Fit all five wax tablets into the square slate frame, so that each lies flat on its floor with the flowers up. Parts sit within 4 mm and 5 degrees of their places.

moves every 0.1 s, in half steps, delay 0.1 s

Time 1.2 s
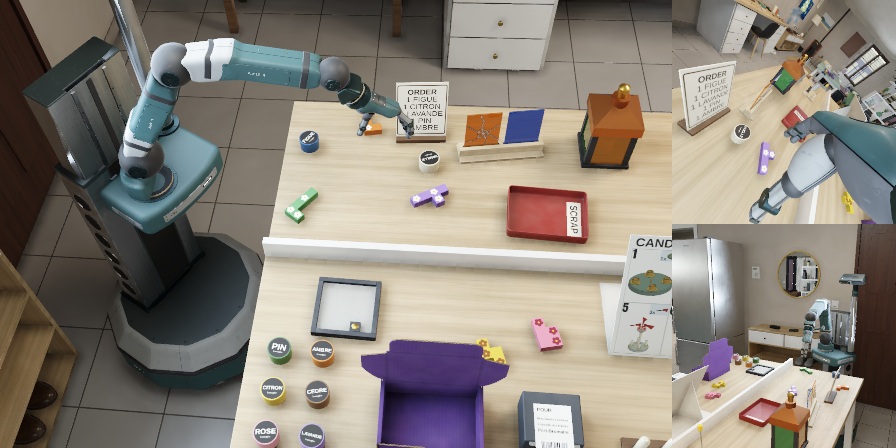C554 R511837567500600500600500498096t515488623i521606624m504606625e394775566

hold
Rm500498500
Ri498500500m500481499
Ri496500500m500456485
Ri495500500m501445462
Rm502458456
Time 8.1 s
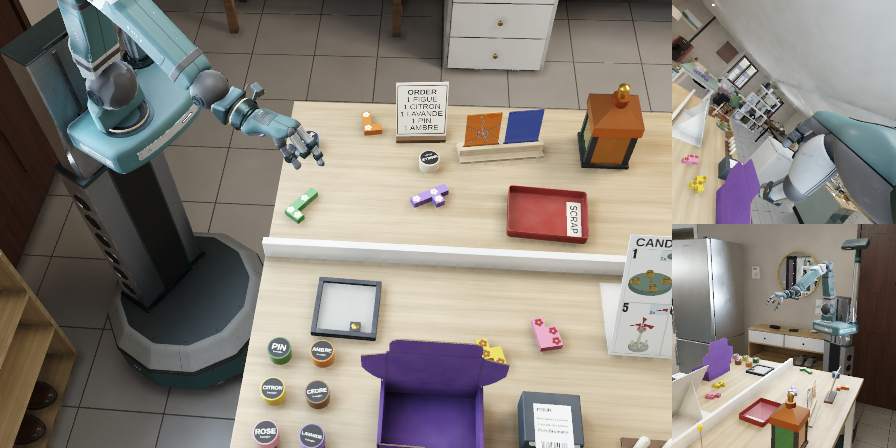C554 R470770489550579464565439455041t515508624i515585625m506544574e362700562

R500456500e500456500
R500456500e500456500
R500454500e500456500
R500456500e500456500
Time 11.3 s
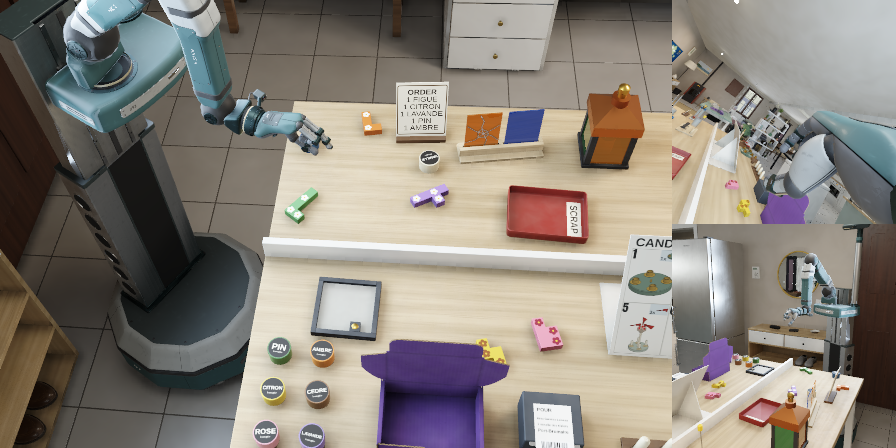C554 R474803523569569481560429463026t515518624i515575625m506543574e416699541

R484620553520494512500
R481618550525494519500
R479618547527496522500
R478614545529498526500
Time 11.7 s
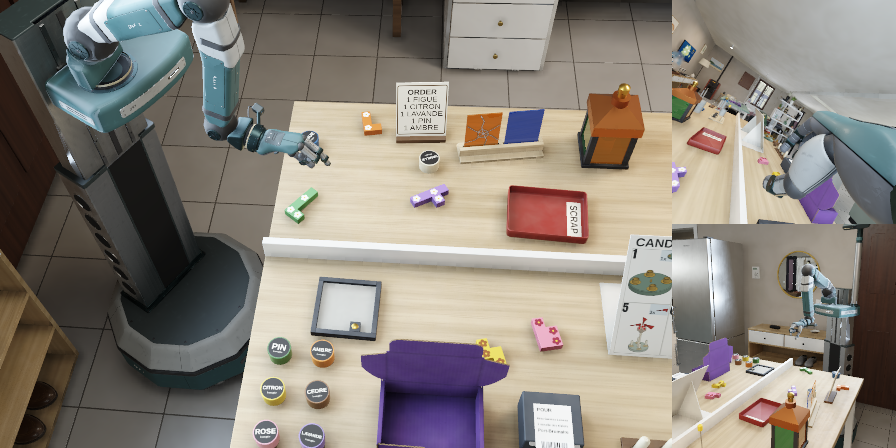C554 R471825532563577494568441456027t515518624i515575625m506544574e426712541

R475614544531500529500
R472612541533504530500
R468612539532506528500
R465612538531508527500
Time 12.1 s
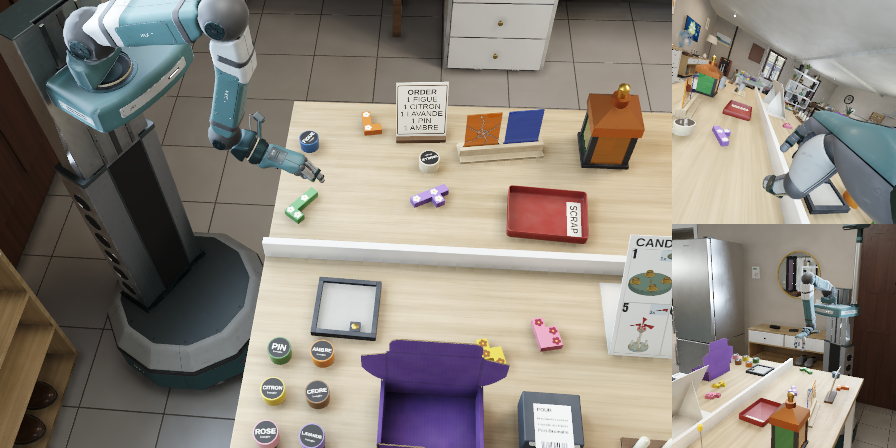C554 R464852543545588514577470443027t515518624i515575625m506544574e434729544

R463612537531510527500
R463602532527512522500
R464590527522512518500
R470572520515508512500
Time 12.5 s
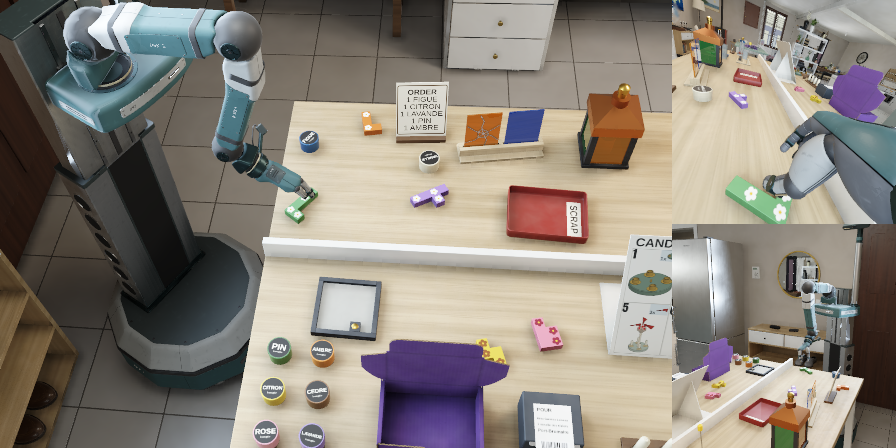C554 R457872550534590527575492435027t515518624i515575625m506544574e437741546

R479552511511506508500
R487528505
hold
R500500500500500500500
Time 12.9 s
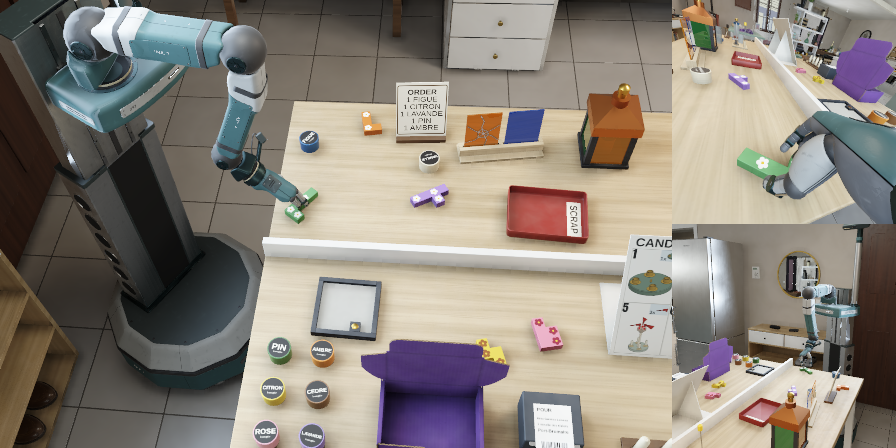C554 R453881552530590532573500431027t515518624i515575625m506544574e438751547

hold
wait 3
R500510500t500505500i500495500
R503522501502502499500
R503526501i500495500
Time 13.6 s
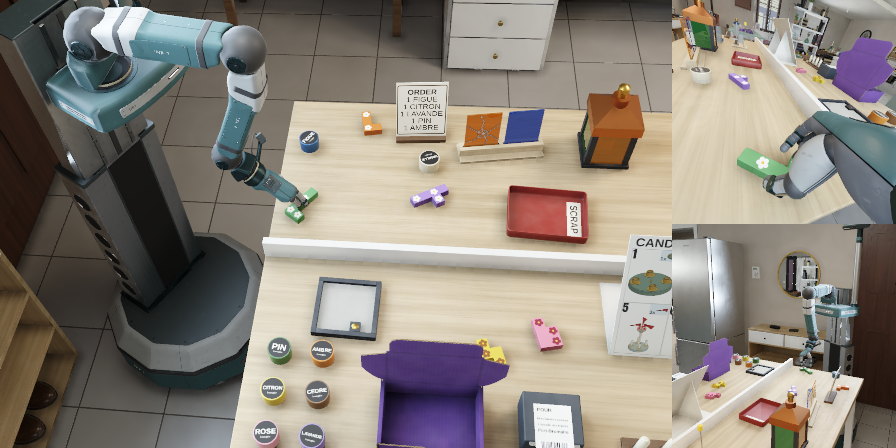C554 R453882552530590532573500431025t515519624i515575625m506544574e438751547

R500522500500500500500t500504500i500495500
R499512498i500495500
Rt500503500i500494500
R500500500t500504500i500494500
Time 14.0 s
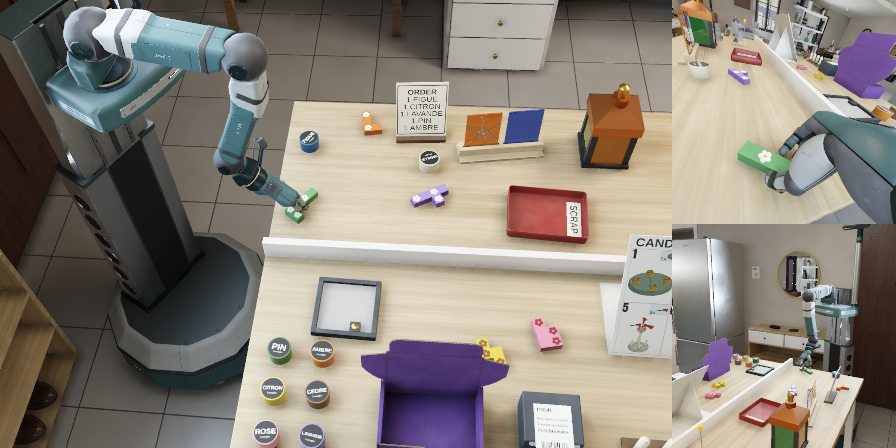C554 R453886552531590532573500431017t515524624i515568626m506543574e438756547

Ri500494500
Rt499504500i500496500
Rt500503499i501495498
Rt500508498i501491497m500500497
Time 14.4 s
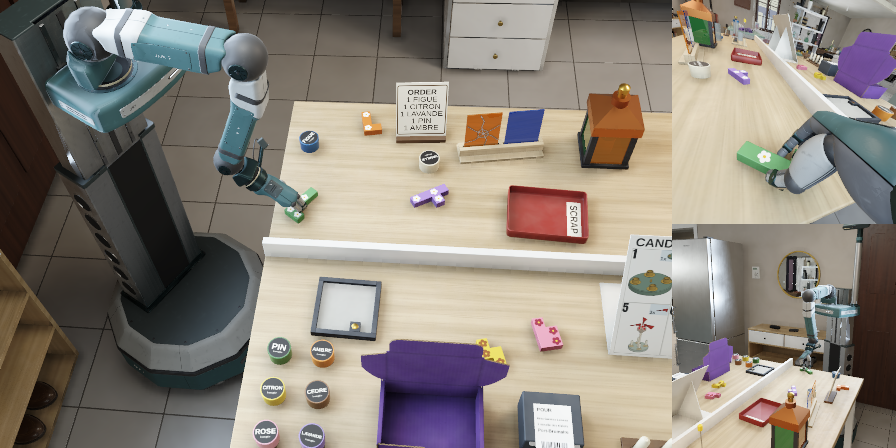C554 R453886552531590532573500431012t515526625i515564626m506543574e438756547

R500500500498498501500t501513496i502487495
R503500501490488507500i502488496m500500497
R505498502481474516500t501513497i502487496m500500497
R506498504471460522500m500500497
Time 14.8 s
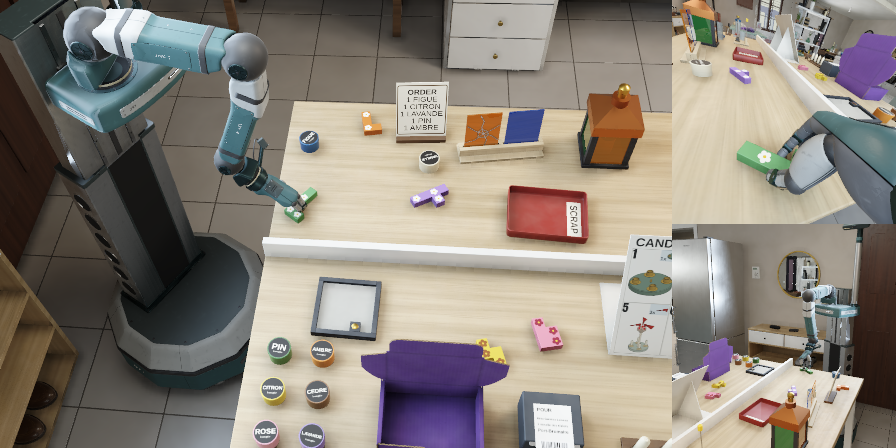C554 R453886552528591531575499434011t515527624i515562625m506544571e438755547

R505498506463448523500m500500497
R505498506459442521500
R504498507459438516500m500500497
R502500508458438510500
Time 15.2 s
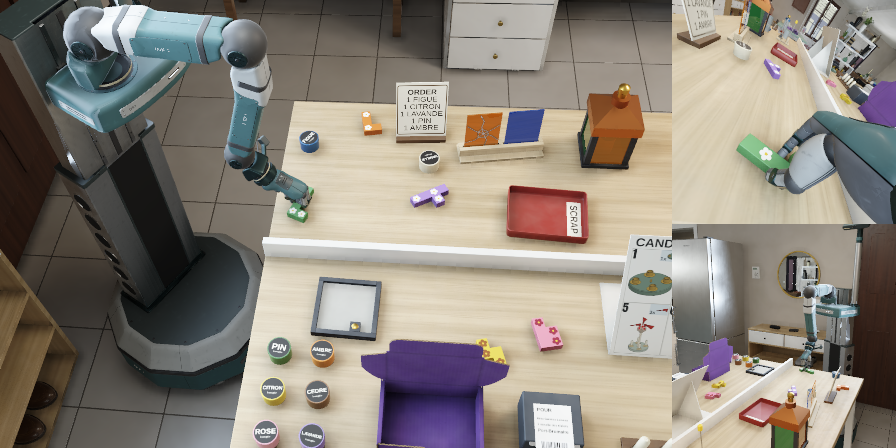C554 R454886552506599513593499463011t517527624i515562625m506544568e438748550

R500500509458438506500
R500500509458440501500m500500497
R497502508456440498500
R496504509453440492500
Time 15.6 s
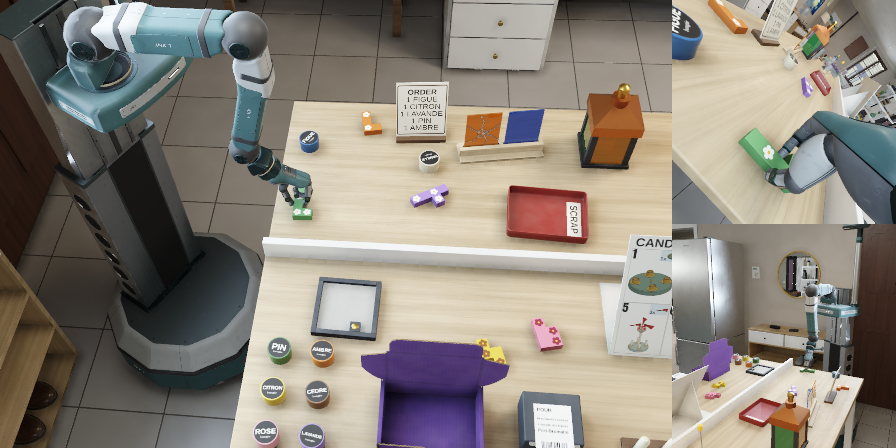C554 R454886553503598480599499511011t516527624i515562625m507544565e439747555

R493504508453442486500m500501499
R492504506453448479500
R491506505454454476500
R493506504459462476500
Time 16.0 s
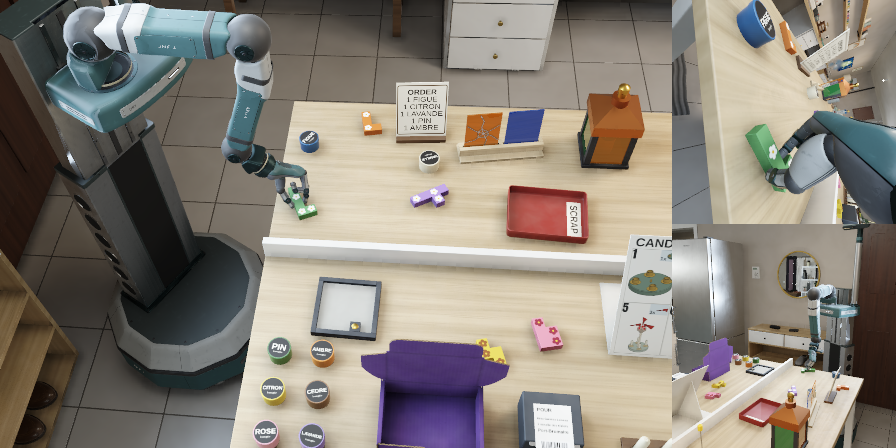C554 R453886553526585454587499549011t516527624i515562625m507545563e440756558

R495504503470476481500
R502498499505506502500
R506488495536532522500
R509464491533532521500
